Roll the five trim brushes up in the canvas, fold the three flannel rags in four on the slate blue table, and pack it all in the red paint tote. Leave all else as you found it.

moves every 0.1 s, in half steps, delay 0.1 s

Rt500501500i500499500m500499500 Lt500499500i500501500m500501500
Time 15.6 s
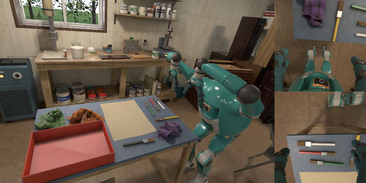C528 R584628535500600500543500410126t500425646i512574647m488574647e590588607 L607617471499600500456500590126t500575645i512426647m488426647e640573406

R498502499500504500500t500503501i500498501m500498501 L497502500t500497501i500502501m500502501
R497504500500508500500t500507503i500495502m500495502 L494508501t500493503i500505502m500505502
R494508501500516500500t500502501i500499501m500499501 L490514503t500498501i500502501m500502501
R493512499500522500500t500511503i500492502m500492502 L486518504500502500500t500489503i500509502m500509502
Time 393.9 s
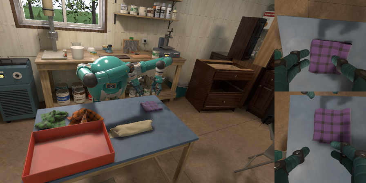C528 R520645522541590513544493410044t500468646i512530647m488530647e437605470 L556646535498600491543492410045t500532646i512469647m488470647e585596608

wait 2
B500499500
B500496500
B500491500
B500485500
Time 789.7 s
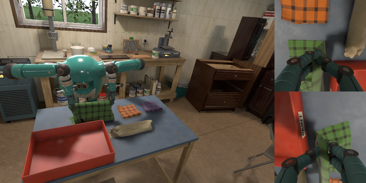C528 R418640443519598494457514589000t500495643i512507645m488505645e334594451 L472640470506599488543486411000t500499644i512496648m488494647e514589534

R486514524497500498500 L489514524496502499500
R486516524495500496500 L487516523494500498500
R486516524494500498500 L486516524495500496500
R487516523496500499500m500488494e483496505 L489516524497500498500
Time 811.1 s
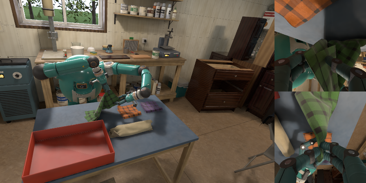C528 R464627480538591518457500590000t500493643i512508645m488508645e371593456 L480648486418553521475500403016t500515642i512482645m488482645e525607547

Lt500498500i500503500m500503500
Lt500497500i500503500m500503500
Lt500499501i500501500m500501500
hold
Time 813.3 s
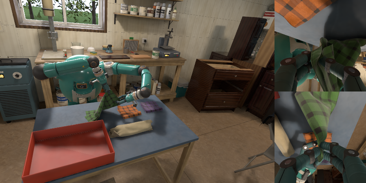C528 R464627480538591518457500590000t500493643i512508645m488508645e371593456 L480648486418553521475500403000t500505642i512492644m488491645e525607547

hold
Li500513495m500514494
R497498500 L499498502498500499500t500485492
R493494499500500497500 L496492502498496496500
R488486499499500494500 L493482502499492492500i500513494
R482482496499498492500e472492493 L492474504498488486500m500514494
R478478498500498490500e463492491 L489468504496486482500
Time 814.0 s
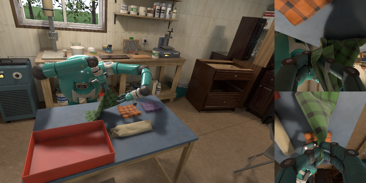C528 R463626480540590518457501590000t500493643i512508645m488508645e369593456 L479646487419556518478500402000t500505642i512492645m488492645e526605549

R476476499501500488500 L488466506496486482500
R476478499501500488500 L487464507496486482500
R477478500500498490500 L487464507496486482500m500514493
R478476503500498490500 L487464507498486480500
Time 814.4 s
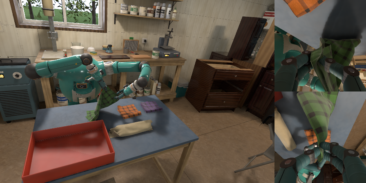C528 R458621479547586519456504590000t500493643i512508645m488508645e361592453 L476639488426566509488500401000t500505642i512492645m488492645e526599556

R478478503500498490500 L487464510499486482500
R478478503500498490500 L487464510498486483500
R476478504501498488500 L485464509496486482500
R476480504501498488500 L485464509496486482500
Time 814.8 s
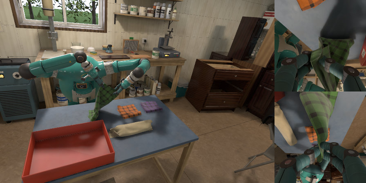C528 R453616480554582520455508589000t500493643i512508645m488508645e352592452 L473631490436577499500500400000t500505642i512492645m488492645e526593562

R478480505499498489500 L484462510496486482500
R478480508499500489500 L484462513496486482500
R478478508500500490500 L483462515496486482500
R475478509500498490500e463496501 L482460514498486483500
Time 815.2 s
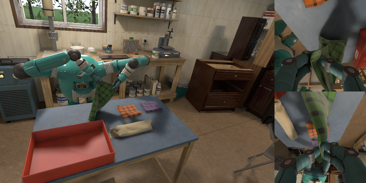C528 R449612481560577520456512589000t500493643i512508645m488508645e347593451 L470624491447584492510497401000t500505642i512492645m488492645e525589565

R477480510500498490500 L482460514498486483500e489472507
R476480511501498488500 L482460514496486482500
R477480513501498488500 L480460515496486482500
R477480513500498490500 L479460517498486483500
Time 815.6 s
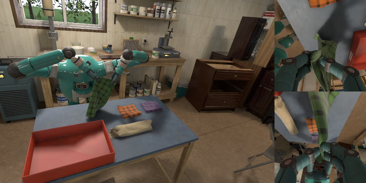C528 R443607484567571521456515588000t500493643i512508645m488508645e337593451 L466615495461591484521492403000t500505642i512492645m488492645e522582566

R478482515500500490500 L481462518498486483500e490484487
R479482517500500490500 L482464519496486482500i500513494e492490484
R479482517500498490500 L482464519496486482500e491488480
R481482518501498488500 L481464521498486483500e486482479
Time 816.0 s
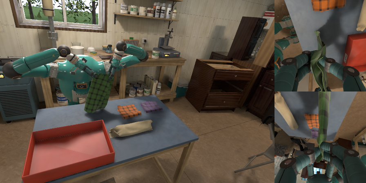C528 R439603486571567521457518588000t500493643i512508645m488508645e333593452 L463608498474594479529487405000t500505642i512492645m488492645e521580564

R479482519501498488500 L481464521498486483500e483478479
R480482522500498490500 L481466524496486482500e481474482
R481482524499498489500 L480466525498486483500e478470483
R483484522500498490500 L483470525498488483500e478474483
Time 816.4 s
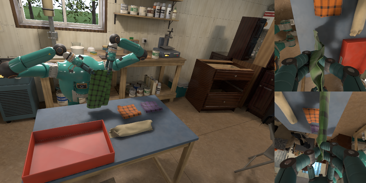C528 R435599491576561523457521588000t500493643i512508645m488508645e327593453 L459600503489596475537481409000t500504642i512492645m488492645e518575560

R486488517501500493500 L488476518498490486500e482482484
R491494511501500496500 L493486512499492492500e488490486
R496496505 L496492505
L499498502
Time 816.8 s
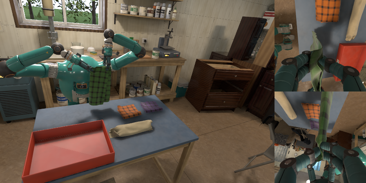C528 R432596495580556523458524588000t500493643i512508645m488508645e323593454 L457595507501596474542476412000t500504642i512492645m488492645e514571556

R500500500
hold
hold
hold
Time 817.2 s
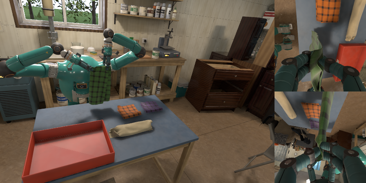C528 R432596495580556523458524587000t500493643i512508645m488508645e323593454 L457595507501597474542476413000t500504642i512492645m488492645e513571556

hold
hold
hold
hold
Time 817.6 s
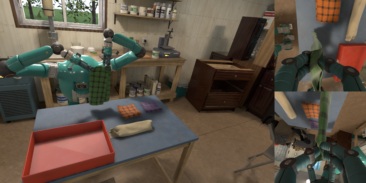C528 R432596495580556523458524587000t500493643i512508645m488508645e323593454 L457595507501597474542476413000t500504642i512492645m488492645e514571556

hold
hold
hold
hold
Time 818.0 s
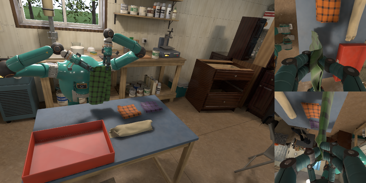C528 R432596495580556523458524587000t500493643i512508645m488508645e323593454 L457595507501597474542476413000t500504642i512492645m488492645e514571556

hold
hold
hold
hold
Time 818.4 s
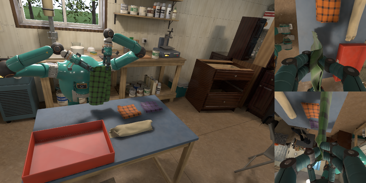C528 R432596495580556523458524587000t500493643i512508645m488508645e323593454 L457595507501597474542476413000t500504642i512492645m488492645e514571556

hold
hold
hold
hold
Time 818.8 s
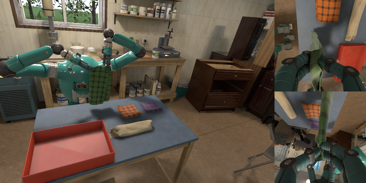C528 R432596495580556523458524587000t500493643i512508645m488508645e323593454 L457595507501597474542476413000t500504642i512492645m488492645e514571556

hold
R500510497 L501508498
R499520494501500498500 L502518497502500501500
R499530492504500498500 L503526492
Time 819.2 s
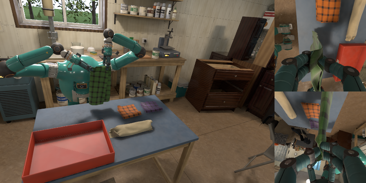C528 R432597495580556523458524587000t500493643i512508645m488508645e323593454 L457596507501597474542476413000t500504642i512492645m488492645e514571556

R500536487504500498500 L506530489504500501500
R504536482504500498500 L508532486504500501500
R505534481506498499500e488520499 L508530483503500502500
R506530479504498501500 L511526480503500502500
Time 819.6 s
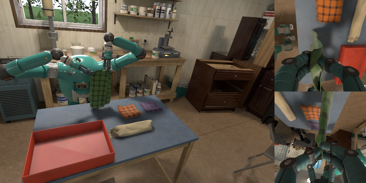C528 R433604492581554525458522588000t500493643i512507645m488508645e320599453 L458602505500597476542479412000t500504642i512492645m488492645e515574555

R509526476504500501500 L513524477504500501500
R512522472503500502500 L515522471504500501500
R514520466505500504500t500516491 L516522467503500502500
R516520464 L517520465503500502500
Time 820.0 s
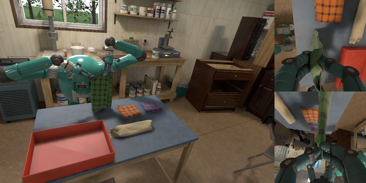C528 R435609487580553528457519588000t500493643i512507645m488508645e320603452 L460607500499598479542482411000t500504642i512492645m488492645e516577553

R514520463503502502500 L517520465504500501500
R514520463506502502500 L517520465504500501500
R516520464506500502500 L517520465503498502500e499506489
R514520466503500502500 L517520465503498502500
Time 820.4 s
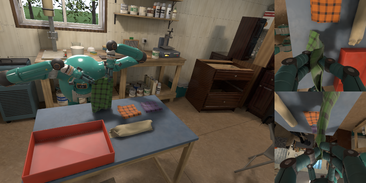C528 R438614480579554529457515589000t500493643i512507645m488508645e323607451 L463612493497598482542485411000t500504642i512492645m488492645e517580549

R513520467503500502500 L518520468503500502500
R513520467503500502500 L518520468504500501500
R514520466503500502500e508510496 L516520467504500501500
R514520466503500502500 L515520468503500502500i500513494
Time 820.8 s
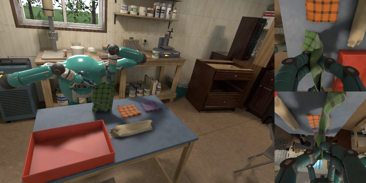C528 R442618473578554531457512589000t500493643i512507645m488508645e326611449 L467616485496599485543489410000t500504642i512492645m488492645e516582546

R513520467504500501500 L516520470503500502500
R515520468504500501500 L518520468
R513520467503502502500 L516522467504500501500
R513522467505502504500 L516522467504498501500
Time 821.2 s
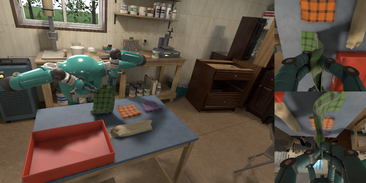C528 R445622466578554533456509590000t500493643i512507645m488508645e329614449 L470620479494599488543491410000t500504642i512492645m488492645e516584542

R513522467 L516522470503498502500
R513520467503500502500 L516522470
R512522469 L516522470502500501500
R514522470e514510498 L516522470
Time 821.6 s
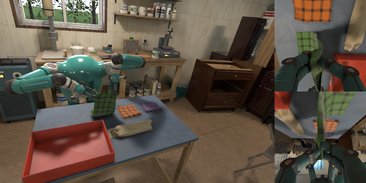C528 R448627459577554534457505590000t500493643i512507645m488508645e333618448 L473625472493599491543495410000t500504642i512492645m488492645e515587538

R512522469e514508498 L514524470
R513522467502500501500e517510498 L514524470500500500500
R514526470 L515524471
R514524470 L516524470
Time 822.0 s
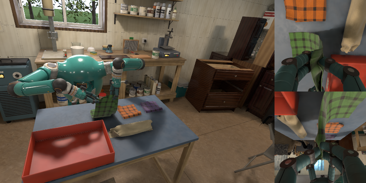C528 R452633452576555535456504590000t500493643i512507645m488508645e338621447 L477631465492599492543496410000t500504642i512492645m488492645e513591533

R512522472 L515524471502500501500
R510518475 L510520477
R506514482 L508514483
R503508490 L506506492
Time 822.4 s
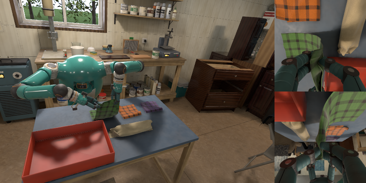C528 R454637447576555535456504590000t500493643i512507645m488508645e341624447 L479635459492599493543497410000t500504642i512492645m488492645e512593530

R500502497 L502502497
hold
hold
hold
R498504503 L499504504498498499500
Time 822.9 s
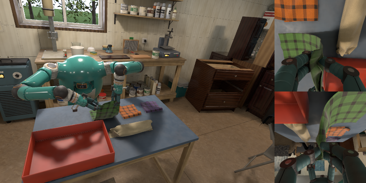C528 R455638446576555535457504590000t500493643i512507645m488508645e341624447 L480636458492599492543497410000t500504642i512492645m488492645e512593530

R494510508498500499500 L497510510
R492516514497500498500 L493516515497500498500
R489520517495500496500 L491522518494500498500e514496521
R488522518494500498500 L491524521492500497500e517498526
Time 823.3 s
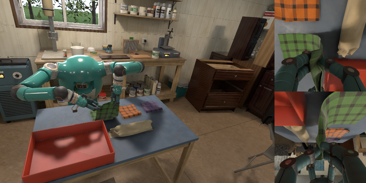C528 R453641449577554533457507590000t500493643i512507645m488508645e338626448 L478640461494599490543494410000t500504642i512492645m488492645e514593532

R488522518494500498500 L490522523492500497500
R487522520493500499500 L490520523494500498500
R485520522493500499500 L490520523494500498500
R486520524493500499500e475496503 L489518524494500498500
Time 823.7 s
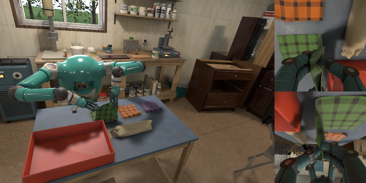C528 R451645452578555531457511589000t500493643i512507645m488508645e334627448 L476644465496599485543489410000t500504642i512492645m488492645e516594536

R486520524493502499500 L487518526494500498500
R487518523493502499500 L487518526494500498500
R485520522493500499500 L487518526494500498500
R484520523493500499500 L489518524492498497500
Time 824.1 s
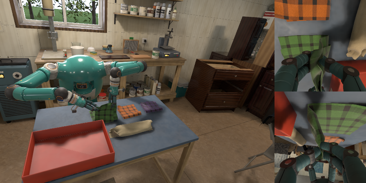C528 R448650458578556527458516589000t500493643i512507645m488508645e330627449 L473648470497598481542484411000t500504642i512492645m488492645e519595540

R484520523492500501500 L487520526494498498500
R485518522493500502500 L487520526495500496500
R487518523493502502500 L489518524495500496500
R485520522493502502500 L489518524494500498500
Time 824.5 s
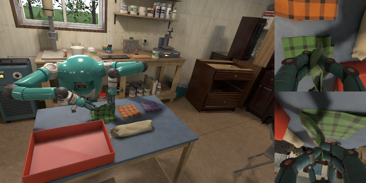C528 R445654462578557524457521588000t500493643i512507645m488508645e326627449 L471652475500597477542479412000t500504642i512492645m488492645e521596542

R485520522492502504500 L489520524496500499500t500485492
R487520523492502504500 L489520524496500499500
R485520522492500504500 L489520524496500499500
R485520522492502504500 L489522524494500498500
